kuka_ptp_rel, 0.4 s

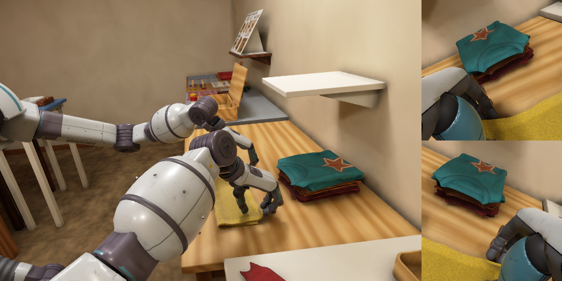R joints 104 30 -66 90 47 -75 59, 893 -32 34, -3 17 -98, 100 -1 -3, 35, tips 21 31 153, 30 87 154, 6 86 154. L joints 89 34 -41 93 44 -80 40, 891 167 33, -3 -18 -98, -100 0 3, 34, tips 21 -31 153, 30 -86 154, 6 -86 155. Torso joints 288. Base. Camera 753 -588 493, 5 92 -40, 99 -9 -7

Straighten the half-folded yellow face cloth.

R: PTP_REL {A1 0.22, A2 -0.94, A3 0.14, A4 -2.44, A5 -0.43, A6 1.25, A7 -1.34}
R: GRIP(40.9)
L: PTP_REL {A1 0.58, A2 -0.84, A3 0.00, A4 -2.14, A5 -0.49, A6 1.34, A7 -1.06}
L: GRIP(40.8)
